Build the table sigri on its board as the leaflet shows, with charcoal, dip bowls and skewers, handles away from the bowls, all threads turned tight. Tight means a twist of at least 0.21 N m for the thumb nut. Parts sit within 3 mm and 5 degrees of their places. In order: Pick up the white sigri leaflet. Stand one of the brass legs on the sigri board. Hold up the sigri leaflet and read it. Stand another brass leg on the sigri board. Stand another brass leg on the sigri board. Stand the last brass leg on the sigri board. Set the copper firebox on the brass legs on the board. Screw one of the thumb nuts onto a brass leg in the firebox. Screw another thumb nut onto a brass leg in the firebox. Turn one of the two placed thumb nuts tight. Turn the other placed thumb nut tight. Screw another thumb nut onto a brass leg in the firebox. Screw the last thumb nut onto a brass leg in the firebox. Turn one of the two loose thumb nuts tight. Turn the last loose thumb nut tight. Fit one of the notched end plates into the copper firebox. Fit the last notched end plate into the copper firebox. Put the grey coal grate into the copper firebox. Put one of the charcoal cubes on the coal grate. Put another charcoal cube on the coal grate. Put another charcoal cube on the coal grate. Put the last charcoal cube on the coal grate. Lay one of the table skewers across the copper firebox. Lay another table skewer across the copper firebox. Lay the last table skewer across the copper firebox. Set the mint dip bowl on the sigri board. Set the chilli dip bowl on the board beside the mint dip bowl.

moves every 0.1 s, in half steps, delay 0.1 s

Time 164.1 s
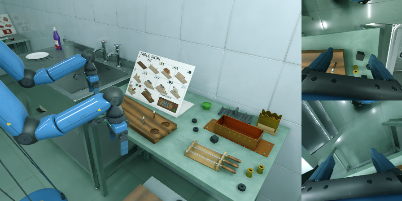C531 R466657414500600500447500585094e392622396 L417657522500600500447500585094e344617494

hold
R500494500 L500494500
R500480500e500482500 L500480500e500482500
R500464500e500464500 L500464500e500464500
R500458500e500458500 L500458500e500458500
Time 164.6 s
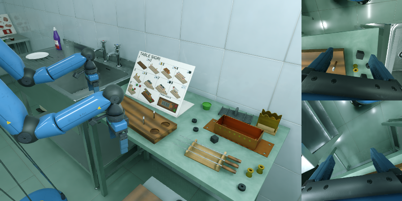C531 R466653414500600500447500585094e392620396 L417654522500600500447500585094e344616494

R498464500e498460500 L498464500e498460500
R498474500e498470500 L498474500e498472500
hold
hold
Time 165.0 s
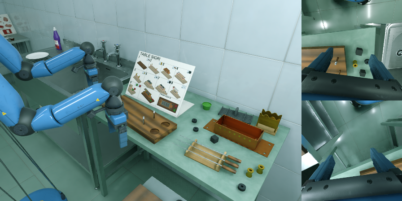C531 R466647414500600500447500585094e392612396 L417647522500600500447500585094e344607494

hold
hold
hold
L479494478507500489500
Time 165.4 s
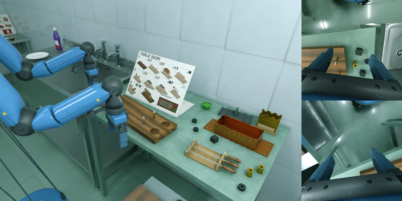C531 R466647414500600500447500585094e392612396 L417647522500600500447500585094e344607494

L459488459513500481500
L448484450514500477500
L452484453514500477500
L470490472510500486500
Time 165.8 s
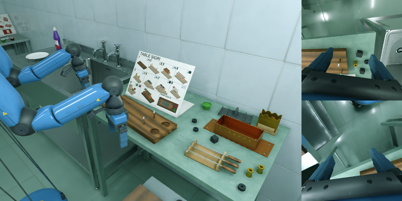C531 R466647414500600500447500585094e392612396 L408644513514599509447500585094e331613488

hold
hold
hold
hold
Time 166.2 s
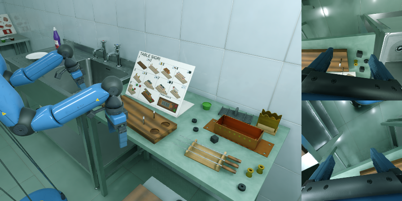C531 R466647414500600500447500585094e392612396 L406644511518598511447500585094e323615485

hold
L495498497
hold
L498498500
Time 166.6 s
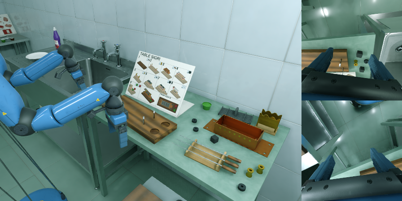C531 R466647414500600500447500585094e392612396 L406644511518598511447500585094e323615485

hold
hold
hold
hold
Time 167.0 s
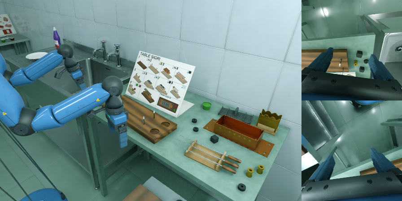C531 R466647415500600500447500585094e392612396 L406644511518598511447500585094e323615485

B503498501
B507495503
B510493505
B513491506
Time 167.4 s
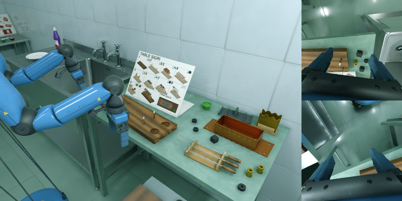C531 R468646415500600500447500585094e394612396 L407643511518598511446500584094e325615484

B516488507
B519486508
B521485510
B524483511
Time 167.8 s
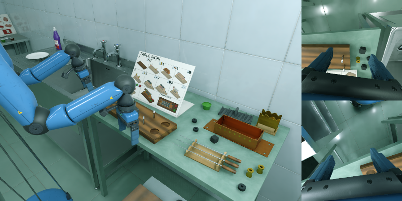C531 R478647418500600500445500583094e403612397 L415644513518598512445500583094e332615484

B527481512
B529480513
B531478514
B533477515
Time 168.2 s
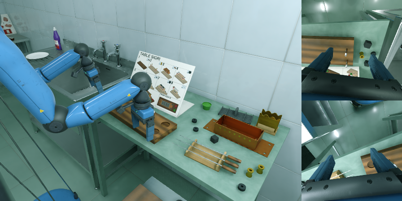C531 R493647424500600500441500581094e418612399 L426644516517598513441500581094e344615484

B534476515
B535475516
B537474517
R500500500 B537474517
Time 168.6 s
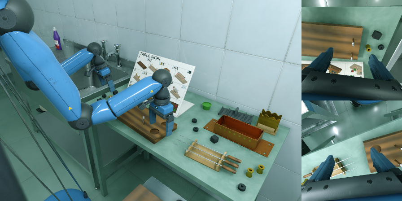C531 R512647431500600500438500578094e438612403 L440644520516598513437500578094e360615484

B537474517
B538474517
B538473517
B537474516
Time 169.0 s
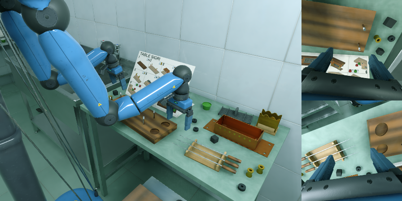C531 R532647441500600500433500575094e460612409 L456644526516598514433500575094e377615485

B536475516
B535475516
B534476515
B532477514
